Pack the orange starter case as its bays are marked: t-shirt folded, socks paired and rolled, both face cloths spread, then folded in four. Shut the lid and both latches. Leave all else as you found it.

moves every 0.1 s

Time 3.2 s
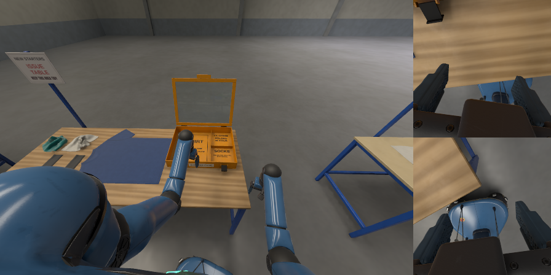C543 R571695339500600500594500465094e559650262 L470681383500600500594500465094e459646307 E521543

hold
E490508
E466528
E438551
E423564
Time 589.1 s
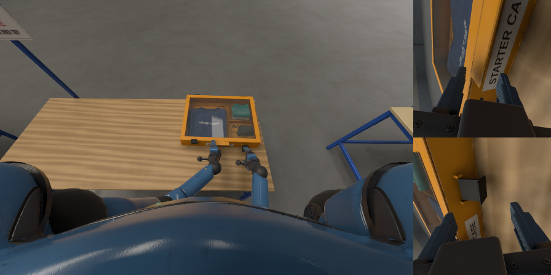C560 R562715342494568573505574432080e546651225 L509712359501550587499587450046e455652257 E500560

R504503505507499501506 L504500502
R504502506508499501500 L505500503
R505502506508499501500 L504501503
R504502506508499501500 L504501502
R503501505507500500504 L504500502
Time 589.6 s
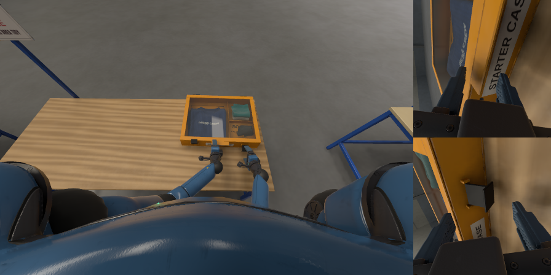C560 R564716345492556582505583444090e545651227 L511712360501550587499587450046e457652259 E500560

R502501504507500500500 L503500502
R502501503507500501500 L503501502
R502501502506500501500 L503501502
R501500502506500500500 L503500502
R500500502506500500500 L502501501
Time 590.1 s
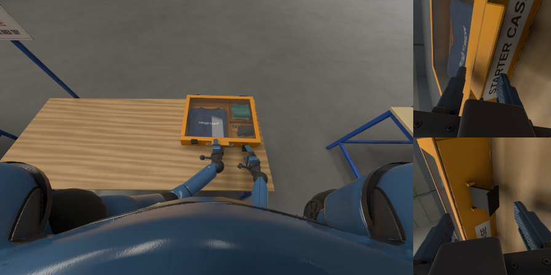C560 R565717347492546589504589455090e545651229 L513712361501550587499587450046e458651260 E500560

R501501502505500500500 L502501501
R501501502505500501500 L502501501
R500500502505500501500 L501501501
R500501503505500500500 L501501501
R500501503504500500500 L501501501
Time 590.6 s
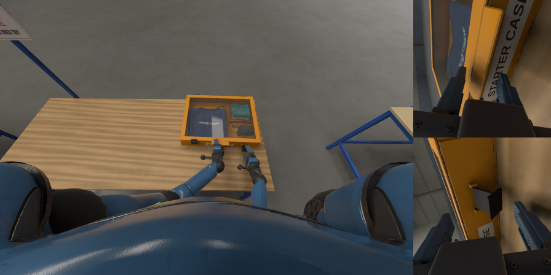C560 R565717348491538592504593462090e546652231 L513713362501550587499587450046e460651261 E500560

R500501503504500500500 L501501501
R500501503504500500500 L501501501
R500501504503500501500 L500501501
R500501504503500501500 L500501501
hold
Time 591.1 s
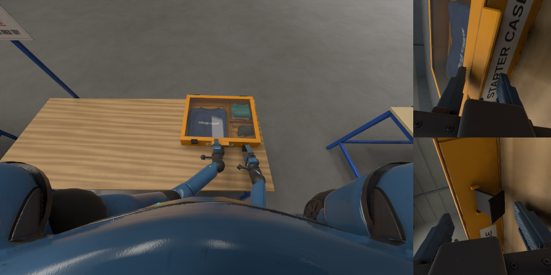C560 R565718350491531595503595469090e547652234 L514714362501550587499587450046e460650262 E500560

hold
hold
L500501499
L500504499
L500506500
L500507500
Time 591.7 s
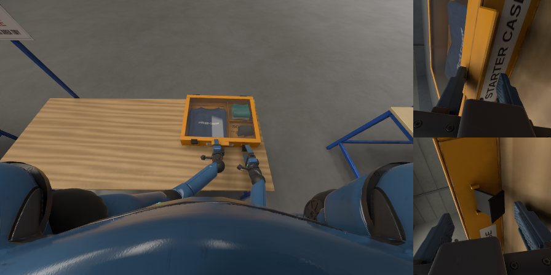C560 R565718350491531595503595469090e547652234 L514715362501550587499587450047e461650263 E500560

L500509500499499500500
L500511500
L500512500498500500497
L499514500
hold
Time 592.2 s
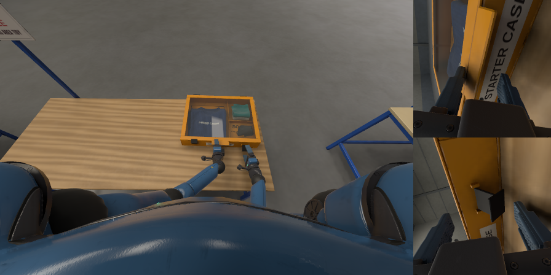C560 R565718350491531595503595469090e547653235 L514715363500546589500589454049e463650265 E500560

L499515500
hold
L500516499494501500507
hold
hold
R501501502500500500500
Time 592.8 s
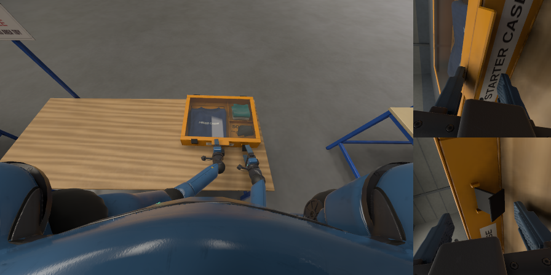C560 R565718351491531595503595469090e547653235 L515715364500546589501589454049e463650265 E500560

hold
hold
R501502503
R501503505 L500516500
R501503507
R502503508
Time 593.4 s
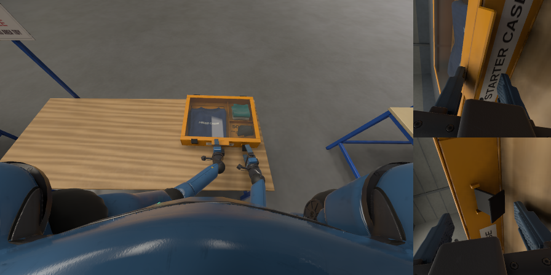C560 R565718351491531595503595470090e548653237 L515715364500546589501589454049e463650265 E500560

R502503508
R501503508
R501503508
R501502508
R501502508
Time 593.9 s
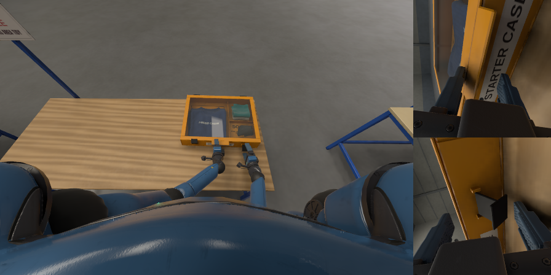C560 R566719355491531595503595470090e549653240 L515715364500546589501589454049e463650265 E500560

R501502508
R501502507
R501502507
R501501508
R501501509
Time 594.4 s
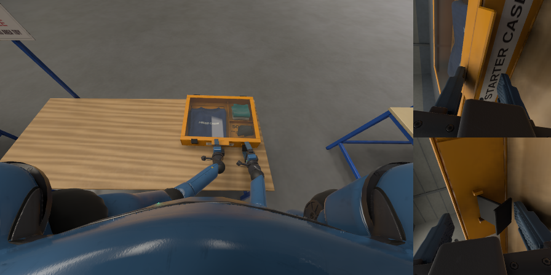C560 R566718358491530595503595470090e550653242 L515715364500546589501589454049e463650265 E500560

R501502508
R501502508
hold
hold
hold
R501500504
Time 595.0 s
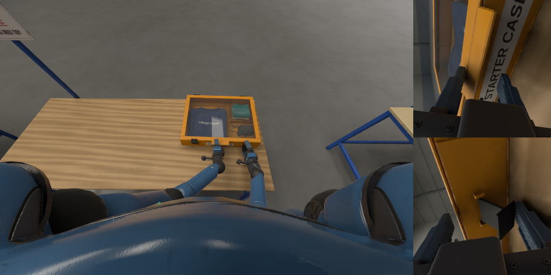C560 R566719360491531595503595469090e551653244 L514715364500546589501589454049e463650265 E500560

R501498503500499500500
R501497502
R501496502
R501495502
R501494502
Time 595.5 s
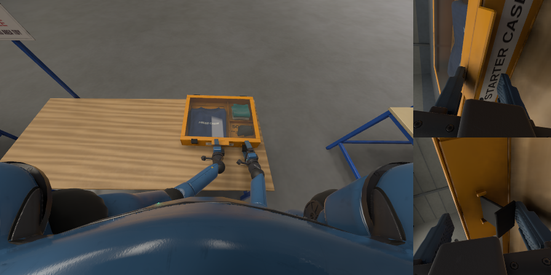C560 R566718359491532594503595469091e550653242 L514715364500546589501589454049e463650265 E500560

R501494502
R501495501
R502496500
R502497499
R501498499
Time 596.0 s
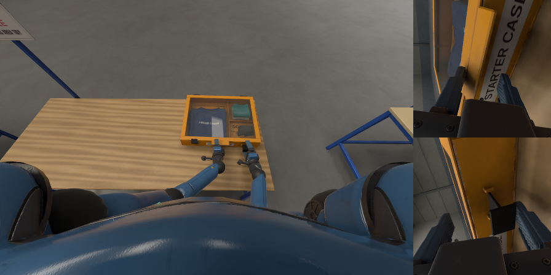C560 R566714357490531595503595469090e549653239 L515715364500546589501589454049e463650265 E500560

R501498499
R501497500
R501497501
R501497501
R501496501
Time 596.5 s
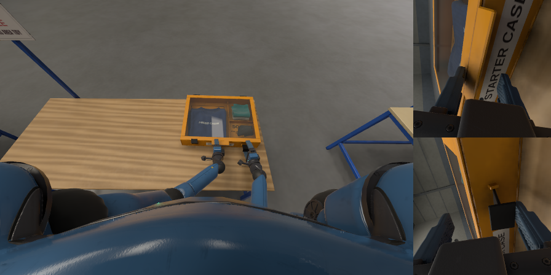C560 R566712356490531595503595470090e548653237 L515715364500546589501589454049e463650265 E500560

R501496501
R501496502
R501496502
R501496503
R501496503
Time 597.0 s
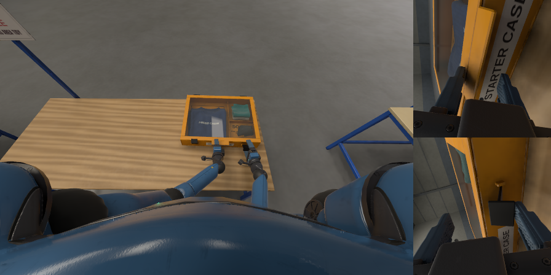C560 R566709356490531595503595469090e547652235 L515715364500546589501589454049e463650265 E500560

R500497504
R501497504
R501496504
R501496505
R501497506
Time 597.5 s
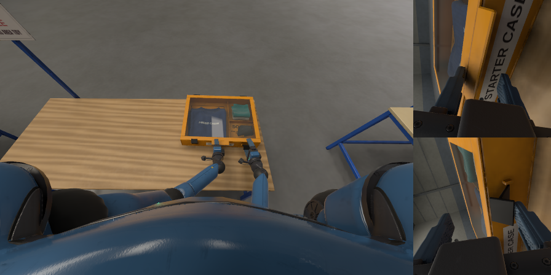C560 R566706356490531595503595469090e547652234 L515715364500546589501589454049e463650265 E500560

R501497506
R501497506
R501497506
R501497507
R501498507
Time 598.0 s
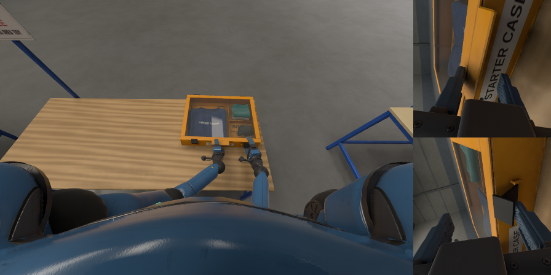C560 R566703358490531595503595469090e548652235 L515715364500546589501589454049e463650265 E500560

R501498507
R501499507
R501499507
R501500508
R501500508
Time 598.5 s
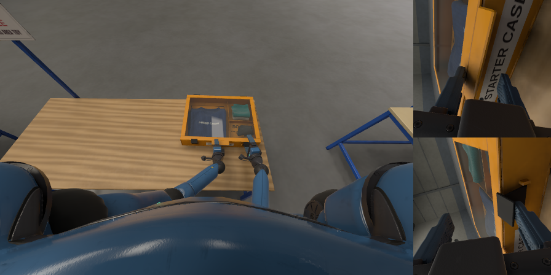C560 R566701360490531595503595470090e548653236 L515715364500546589501589454049e463650265 E500560

hold
hold
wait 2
R501502503
R502503505
hold
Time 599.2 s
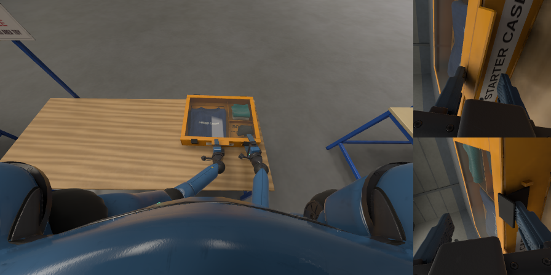C560 R566701362490531595503595470090e549653237 L515715364500546589501589454049e463650265 E500560

R502503504
hold
hold
hold
R501501503
R500500505
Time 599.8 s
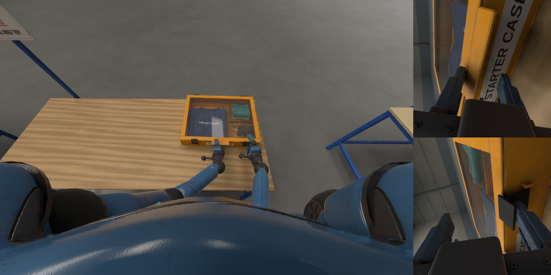C560 R566701362490531595503595470090e549653238 L515715364500546589501589454049e463650265 E500560

R500500506499500501500
R500500506
R501500506
R501500507
R501500507
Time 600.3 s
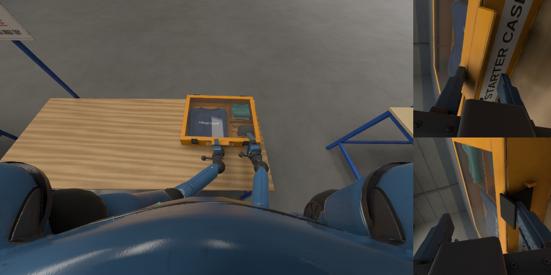C560 R566701364490532594502595468090e549653238 L514715364500546589501589454049e463650265 E500560

R502500508 L500517499
R502500509
hold
R501499510
hold
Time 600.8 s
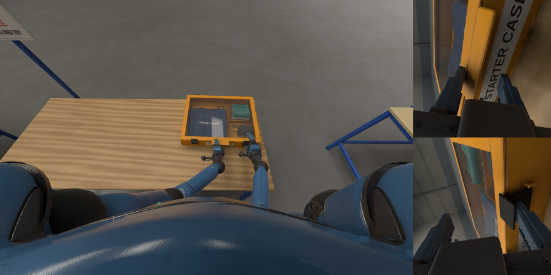C560 R565701364490533594502594467090e549653239 L515715364500546589501589454050e464650266 E500560

R502498511
R502498511
R501497511 L499518499
R501498510
R501498510
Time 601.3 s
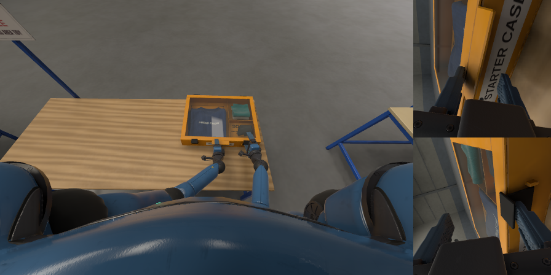C560 R566701366490533594502594467090e550653240 L515715365500546589500589454050e464650266 E500560

R501498511
R501498512
R501498512
R501498511 L497519498
R501498511
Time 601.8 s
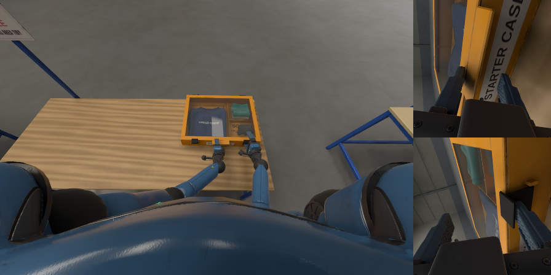C560 R565701366491533594502594467090e550653241 L515715365501546589500589454050e464649266 E500560

R501498511
hold
hold
R500498509
R500498506 L496519497
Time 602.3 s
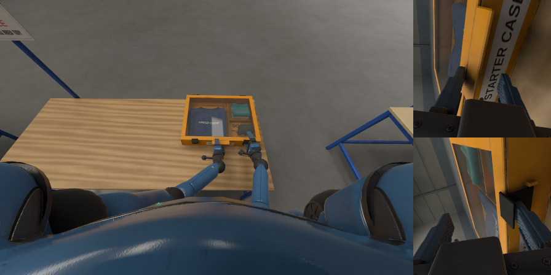C560 R566701367491534594502594466090e550653241 L515716365501545589500589455050e464649266 E500560

R500499504
R500500501
R500501498
R501502494
R501502492
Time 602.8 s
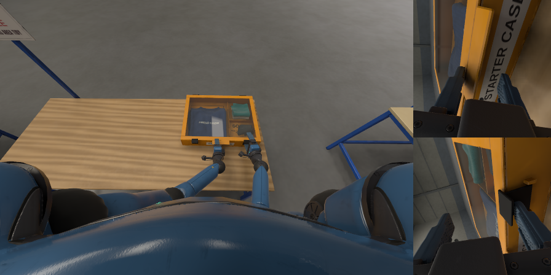C560 R565701364490531594502595469090e549653238 L515715364501545589500589455050e464650266 E500560

R501503491
R501504489 L496519497
R502504488
R502502494
hold
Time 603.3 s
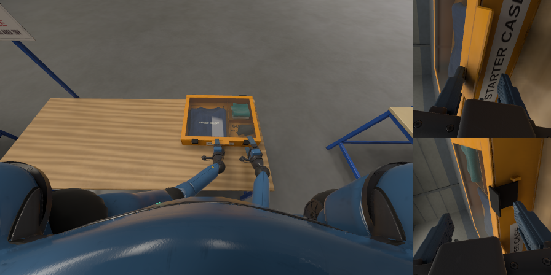C560 R566702358490531595502595469090e547652234 L515715364501545589500589455050e464649266 E500560

hold
R500502502
R500502502
L496519497493500501510
L496518497
R501501501499500499500 L496516497494500501507
